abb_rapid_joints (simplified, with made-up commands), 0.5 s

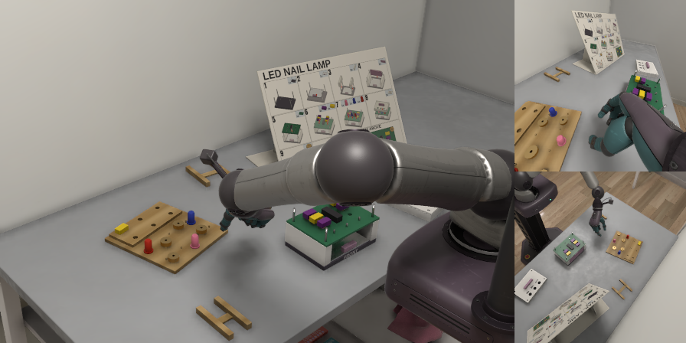R joints -81 69 -59 105 14 31 129, 522 157 100, 50 4 -86, 9 -100 1, 23, tips 15 20 124, 15 73 125, 6 43 74, -10 40 66, -21 39 59. Torso joints 702. Base. Camera -356 961 891, 62 -61 -49, -69 -73 3
MoveAbsJ [-81.4,68.9,-59.5,104.8,14.0,31.1,128.6], v10, fine, tool0;
g_MoveTo 22.9;
Set_thumb [15.3,20.5,124.3];
Set_index [15.4,73.2,125.1];
Set_middle [6.0,43.5,74.4];
Set_ring [-9.6,40.1,65.6];
Set_little [-21.4,38.8,59.0];
Set_torso [702.1];
Set_base [0.0,0.0,0.0];

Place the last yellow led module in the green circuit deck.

MoveAbsJ [-69.4,79.4,-58.6,76.3,14.4,38.8,130.0], v300, fine, tool0;
g_MoveTo 22.6;
Set_thumb [15.4,20.4,124.2];
Set_index [15.3,73.1,125.1];
Set_middle [5.9,43.5,74.6];
Set_little [-21.2,38.8,59.2];
Set_base [-0.1,-0.1,0.0];
